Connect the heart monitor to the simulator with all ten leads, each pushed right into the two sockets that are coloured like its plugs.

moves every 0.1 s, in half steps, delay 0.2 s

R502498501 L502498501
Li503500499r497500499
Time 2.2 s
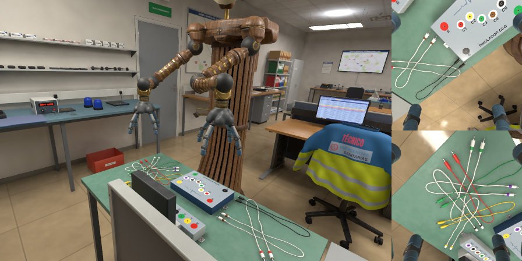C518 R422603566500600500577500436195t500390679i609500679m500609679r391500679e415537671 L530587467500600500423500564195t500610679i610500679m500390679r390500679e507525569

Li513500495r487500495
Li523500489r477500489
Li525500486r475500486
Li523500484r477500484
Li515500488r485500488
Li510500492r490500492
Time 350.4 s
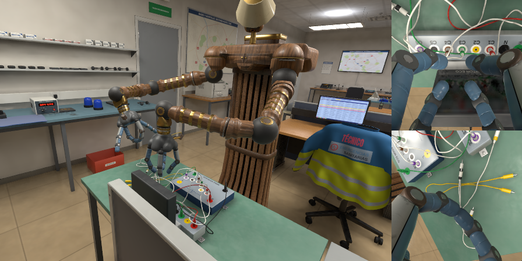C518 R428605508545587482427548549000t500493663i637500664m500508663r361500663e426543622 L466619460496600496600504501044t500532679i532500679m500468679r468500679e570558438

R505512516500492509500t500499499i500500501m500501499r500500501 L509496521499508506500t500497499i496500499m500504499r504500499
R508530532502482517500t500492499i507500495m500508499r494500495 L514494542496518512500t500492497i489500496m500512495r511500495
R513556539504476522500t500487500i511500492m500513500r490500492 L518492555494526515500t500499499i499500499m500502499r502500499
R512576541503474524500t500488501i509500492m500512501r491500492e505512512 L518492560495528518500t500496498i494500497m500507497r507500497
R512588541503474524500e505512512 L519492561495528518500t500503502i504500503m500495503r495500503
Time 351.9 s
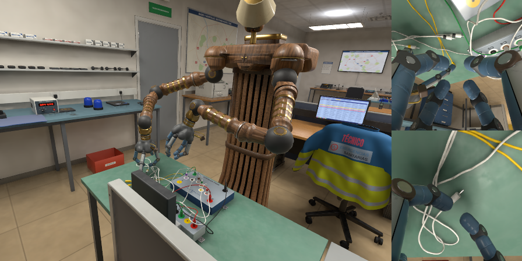C518 R432655533501600500400501501022t500479663i645500657m500521663r354500657e430553633 L475615501455589500571536439037t500529679i529500679m500472679r471500679e586567436

L492518557495528518500
L485524549496528516500
L481526535497524514500
L488516518500514509500
L497504505500506504500
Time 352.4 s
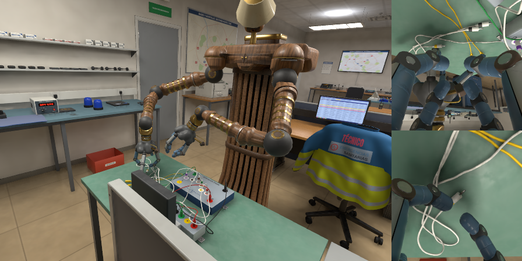C518 R431655533500600500400500501022t500479663i645500657m500521663r354500657e430552633 L471620516443582508547541422038t500529679i529500679m500471679r471500679e586571438

hold
hold
R501514498499496502500
R499530497499494502500
R499540497499494502500
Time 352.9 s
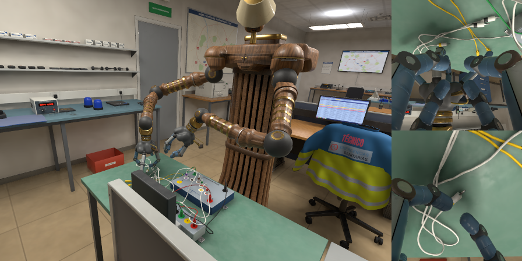C518 R431656533500600500400500499022t500479663i645500657m500521663r354500657e430553632 L470620516442581510544542421038t500529679i529500679m500471679r471500679e587571438

R501540498
R504530500500498500500
R503518499
R502508501
R502502501
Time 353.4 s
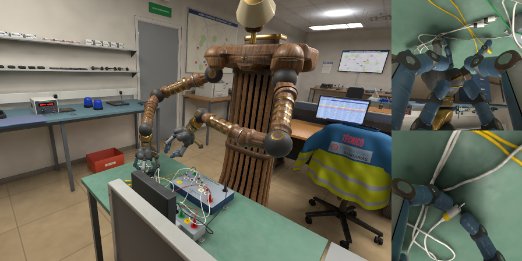C518 R431666533500600500400500496022t500479663i645500657m500521663r354500657e432558630 L470620516442581510545542421038t500529679i529500679m500471679r471500679e587571438

hold
Rt500503500m500497500
Rt500505500m500495500
Rt500505500m500495500
Rt500505500m500495500
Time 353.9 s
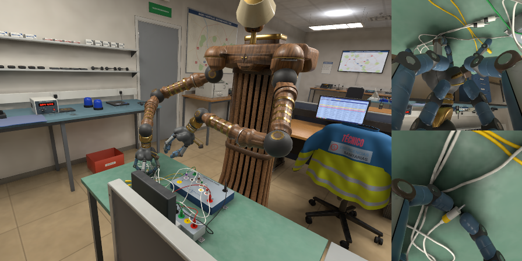C518 R431666533500600500400500496017t500481663i645500657m500519663r354500657e432558630 L470620516442581510545542421038t500529679i529500679m500471679r471500679e587571438

Rt500505500m500494500
Rt500505500m500494500
Rt500501499m500498498
Rt500507495i498500502m500489492r504500503
Rt500513489i495500504m500480483r507500506
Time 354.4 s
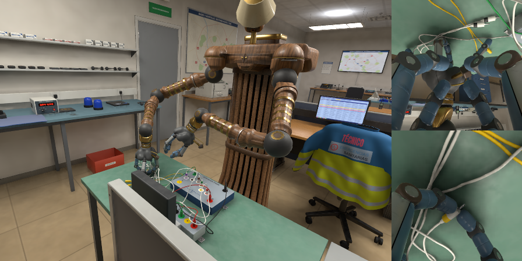C518 R431666533500600500400500496007t500487664i645500657m500514665r354500657e432558630 L470620516442581510544542421038t500529679i529500679m500471679r471500679e587571438

Rt500517486i492500506m500475478r508500506
Rt500514489i492500506m500479483r508500506
Rt500512491i492500506m500482486r508500506
Ri493500505r508500505
Ri493500505r508500505
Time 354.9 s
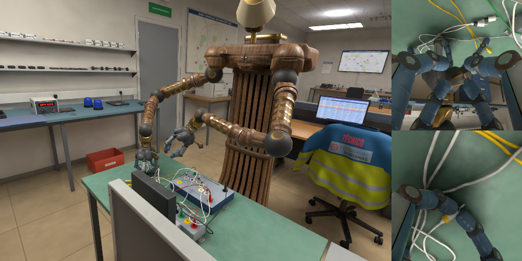C518 R431666533500600500400500496004t500488662i638500663m500512662r363500665e432558631 L470620516442581510545542421038t500529679i529500679m500471679r471500679e587571438

Rt500513490i493500505m500481484r508500505
hold
Rt500513489i492500505m500479483
Rt500514488m500478482r507500504
R503498499
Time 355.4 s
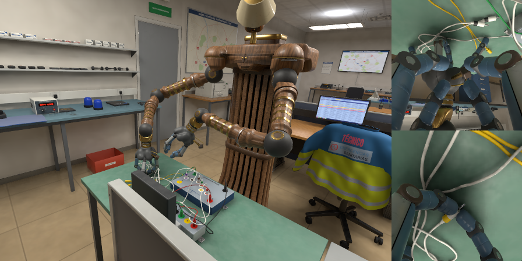C518 R431666533500600500400500496004t500489663i636500665m500512663r367500667e432558631 L470620516442581510544542421038t500529679i529500679m500471679r471500679e587571438

R502482501t500515488i492500505m500477481r507500505e493486496
R503458499e489476499
R500432496500502496500t500515487i494500504m500476480r506500504e487468502
R498414495500506491500i494500504m500476479r509500505e486462504
R496402491500510484500e487464502
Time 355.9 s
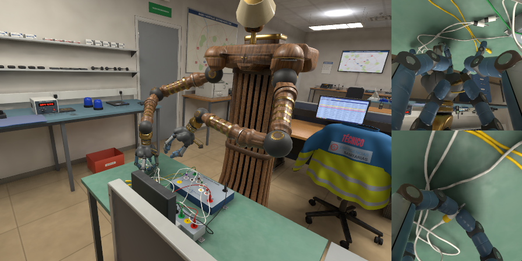C518 R431658532501600499400501497003t500489663i628500670m500512663r374500672e430553632 L470621516442581510545542421038t500529679i529500679m500471679r471500679e587571438

R492396486501514478500i493500504r508500504e488466498
R490396481500514475500i493500504e487466491
R490396476500514475500i493500504e486466483
R492396473500514475500e487472477
R492398473500514475500e488474475
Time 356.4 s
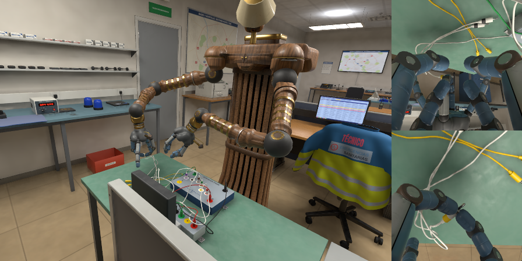C518 R429630528519598498402519509003t500489663i618500676m500512663r384500677e427543632 L470620516442581510545542421038t500529679i529500679m500471679r471500679e587571438

R491398470500516475500e488474471
R490398467500516475500e489474467
R492400468500514475500e490476465
R493400471500514475500e490474467
R493398471498516474500e491478466
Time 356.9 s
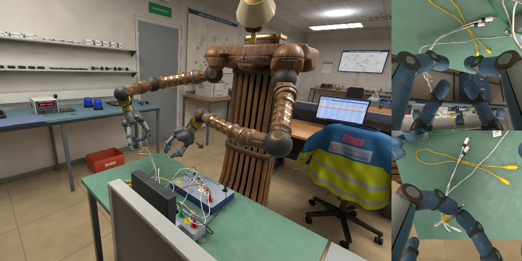C518 R427603520540591493411541522003t500489663i616500677m500512663r384500677e424536626 L470620516442581510545542421038t500529679i529500679m500471679r471500679e587571438

R494396474498516474500e492476468
R494396481500514475500e493474471
R495396484500514475500e494476474
R493396487498516474500e495480479
R494396490498516474500e496478482
